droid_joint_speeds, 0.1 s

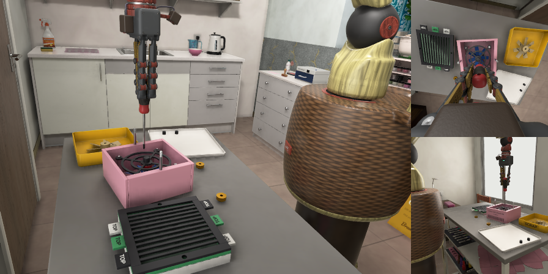R joints -13 21 26 82 1 50 -20, 638 143 268, -1 1 -100, 54 -84 -1, 29. Torso joints 368. Camera 510 848 434, -4 -93 -37, -100 2 7

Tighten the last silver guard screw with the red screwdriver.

[-0.07, -0.13, 0.06, 0.15, -0.05, -0.08, -1.87, 0.84, 0.000]
